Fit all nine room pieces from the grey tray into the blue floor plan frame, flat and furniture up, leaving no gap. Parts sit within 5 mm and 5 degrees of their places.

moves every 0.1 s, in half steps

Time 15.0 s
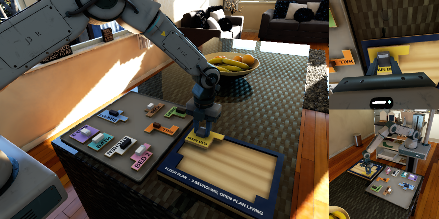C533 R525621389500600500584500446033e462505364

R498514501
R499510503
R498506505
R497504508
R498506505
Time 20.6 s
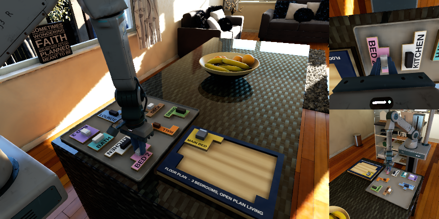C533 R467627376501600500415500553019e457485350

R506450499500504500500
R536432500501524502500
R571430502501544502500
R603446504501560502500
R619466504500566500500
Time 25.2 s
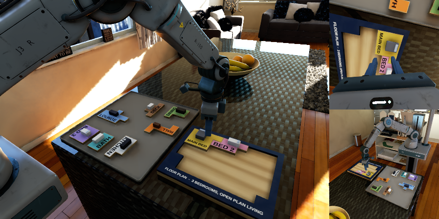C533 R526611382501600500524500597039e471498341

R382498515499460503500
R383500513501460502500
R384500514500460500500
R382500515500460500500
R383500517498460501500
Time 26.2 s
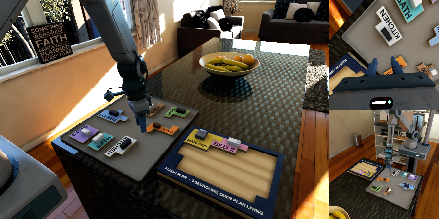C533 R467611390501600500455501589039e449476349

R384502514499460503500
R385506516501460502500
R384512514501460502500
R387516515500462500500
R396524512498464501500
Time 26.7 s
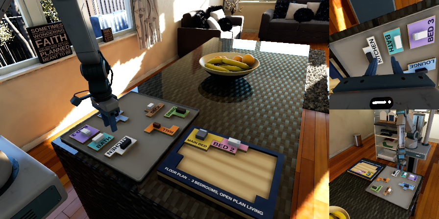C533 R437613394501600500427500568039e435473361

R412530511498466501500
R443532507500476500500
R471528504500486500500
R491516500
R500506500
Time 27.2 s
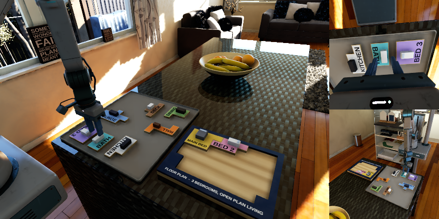C533 R423620396500600499415501553039e426477371

hold
hold
R501512502503500501500
R500526504
R500536504
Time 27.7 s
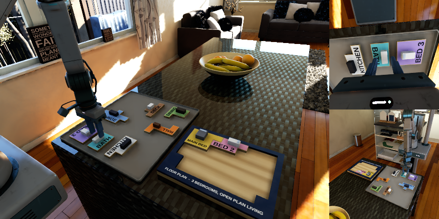C533 R424623396500600501415500553039e425479374

R501536502
R499524498
R500510500
hold
hold
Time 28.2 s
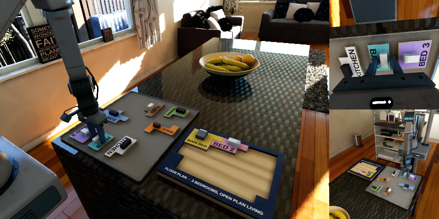C533 R424628396500600501415500553039e424483379

R500500500501502502461
hold
R500500500500500500500
hold
R500496500
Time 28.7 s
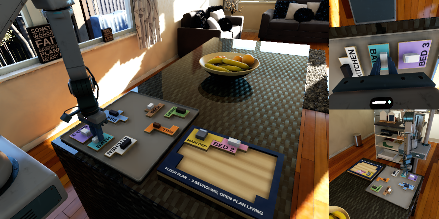C533 R424628396500600501416499553019e424483378

R500478500
R504456498500502500500
R517440494500512500500
R536436491500524500500e544458424
R556450487500532500500e550470427
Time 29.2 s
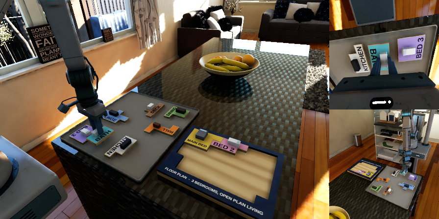C533 R427617395500600501420499560019e429475367

R572466483500536500500e548482440
R578480481501538502500e543492451
R579484480501538502500e538496456
R582488481500538500500e536500461
R583490482499538498500e536504464
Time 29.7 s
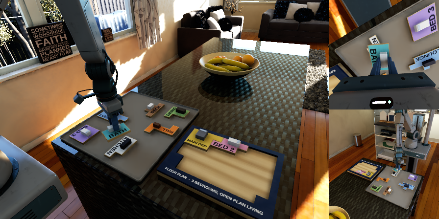C533 R447611391500600501444499583019e440472354

R582494481500540500500e534506469
R581496479500540500500e533510472
R582498481500538500500
R582500481500538500500
R583500482500538500500
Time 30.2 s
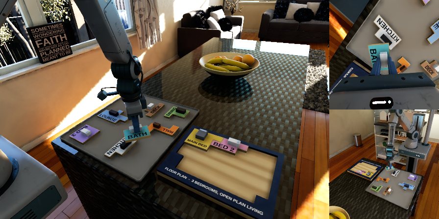C533 R468610386500600501475499597019e449475346

R582500481499540498500
R582500481499540498500
R582500481500538500500
R582500481500538500500
R584500480500538500500
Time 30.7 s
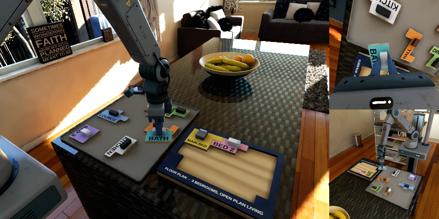C533 R489610381500600501510499600019e456479342

R580502482500538500500
R582506481500538500500
R582510481499540498500e533534490
R579514482499538498500e532538493
R564528485500532500500e531542500
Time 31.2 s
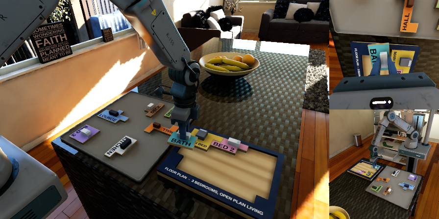C533 R510612376500600500543500590019e464487340

R546538490500526500500
R524538494
R508530498
R500518500
R500506500500502500500
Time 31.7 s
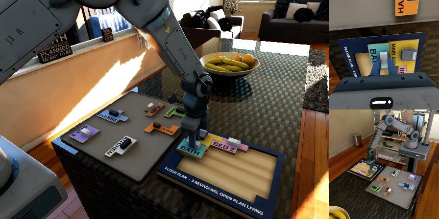C533 R516620374500600500553500585019e469494342

hold
R500498500
hold
R500502500500498500500
R500504500
R500508500
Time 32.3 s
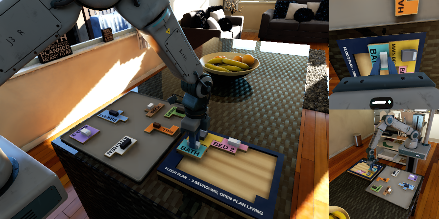C533 R516621374500600500553500585019e469495342

R500512500
R500512500
R500510500
R500506500
hold
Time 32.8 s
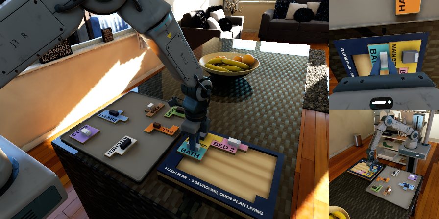C533 R516623374500600500553500585019e470497342

hold
hold
R497502504
R496504506
R498506505
hold
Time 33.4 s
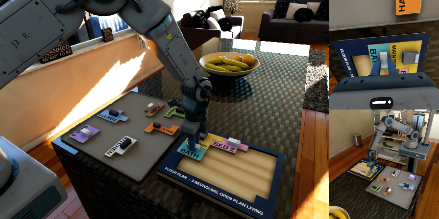C533 R516624375500600500553500584019e470497343

R499504503
hold
hold
hold
R501500502502500499511
hold
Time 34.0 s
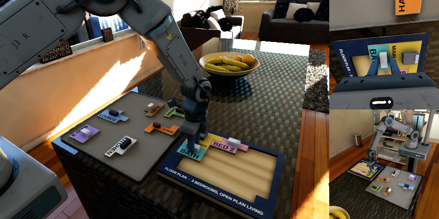C533 R516624375501600500553499584030e470497343

hold
R500500500
R500490500
R500470500
R488450513500500500503
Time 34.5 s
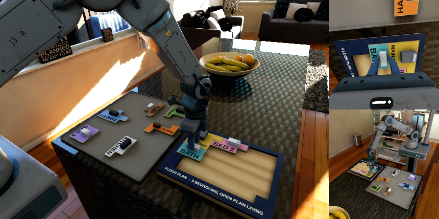C533 R516621375501600500553499585030e469496343

R468442534
R447450559
R433468575
R428484579e464482543
R426494580
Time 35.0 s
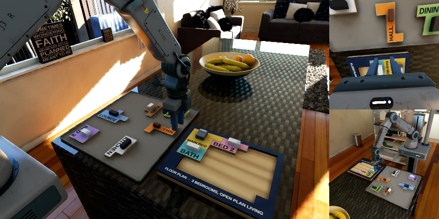C533 R501611391501600500553499585033e459487350

R426502580
R425512581
R431522576
R441532564
R458536546
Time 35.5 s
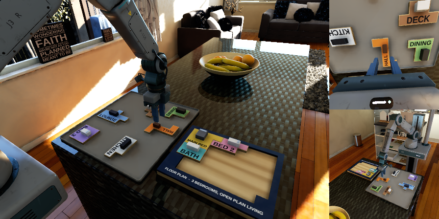C533 R484616410501600500553499585033e451489364

R477534525
R493522508
R498510501
hold
hold
hold
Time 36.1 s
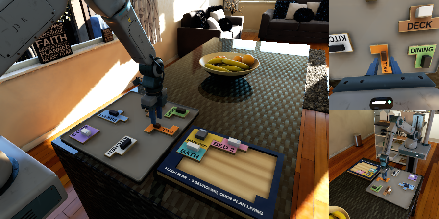C533 R482620412501600500553499585033e450492368

R503512501
R504524500498500501500
R504534500
R502534499
R499524498
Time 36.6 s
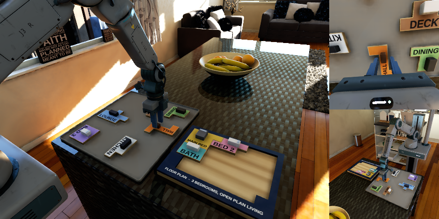C533 R483626412500600500553500585033e452497370

R500510500500500500467
hold
hold
hold
R500496500
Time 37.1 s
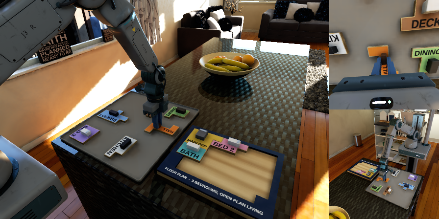C533 R482628412500600500553500585015e452498370

R500474500e499482485
R501450497500496500500
R511438490502476499500
R522444482500454500500
R537458472500438500500
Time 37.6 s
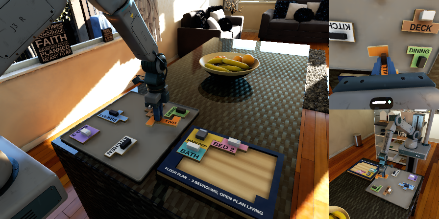C533 R485616410501600500534500594015e452490363

R548472467500432500500
R551480463501430502500
R552486462500430500500
R552490462500430500500
R552490462500430500500e540512446
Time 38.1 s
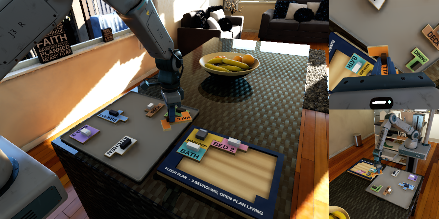C533 R498611400500600500473500596015e461490350

R552492462500430500500e539516444
R552494460500428500500e535518446
R552496460500428500500e533520450
R552496462500430500500e531520451
R552500462500430500500e529524451
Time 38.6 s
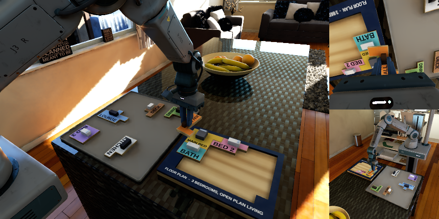C533 R512610390500600500422500563015e471495337

R552500462500430500500e527526452
R552500460499430498500e526526453
R552498462501430497500
R552500460500428500500
R552500462500428500500
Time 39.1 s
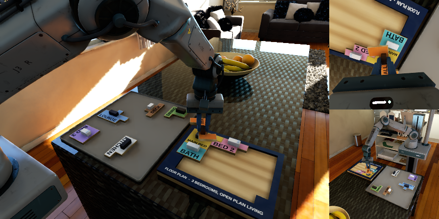C533 R525610380500600500400500505015e477502325

R552502462500428500500
R552502462500430500500
R552504460500430500500
R552506462501430497500
R551510463501428497500
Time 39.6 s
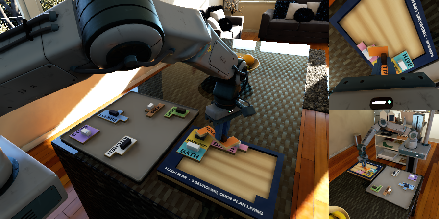C533 R539611371501600500416501446015e482511317

R551516463499430498500e516548474
R543526469500438500500
R533534476500448500500
R517534489500468500500
R505532497
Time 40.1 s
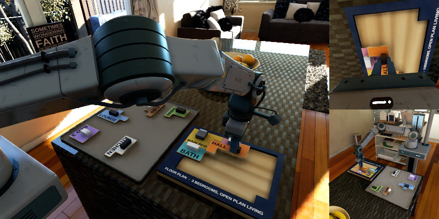C533 R547618365500600500446500416015e485522313

R500520500
hold
R498500501
hold
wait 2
R496502500
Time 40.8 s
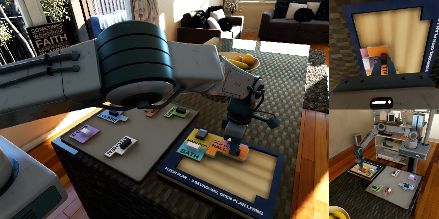C533 R547620365501600500446501416015e486524313

R492504502500498500500
R494508501
R498510501
R500512500
R499510503
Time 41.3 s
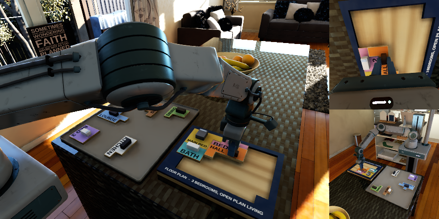C533 R546622365501600500447500415015e486525313

R498508505
R497506508
R498504505
R499504503
hold
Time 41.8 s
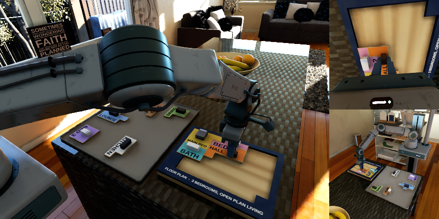C533 R545624366501600500447500415015e486525314

hold
hold
R500500500501500502511
hold
hold
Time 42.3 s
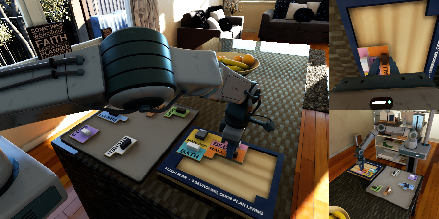C533 R545624366500600500447500415026e486526314

R500500500
R500488500
R500466500
R483448511499500498510
R452446529e487444496
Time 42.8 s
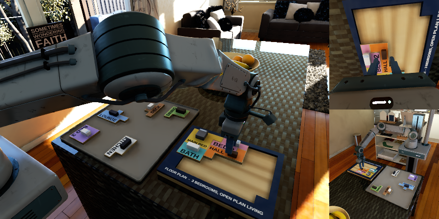C533 R543617367501600500447500415036e485522313

R423456548e485442501
R410470557
R405484560
R401492562
R401496562
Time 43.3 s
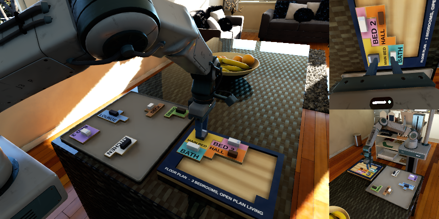C533 R520611382501600500447501415036e481508317

R401498562e485472537
R404500562
R403500561
R403500561
R401500562
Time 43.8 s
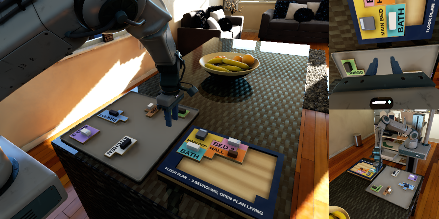C533 R495612397501600500447500415036e476500328

R404500562e480486553
R404498562e479490556
R403500561e477492557
R401500562
R401500562
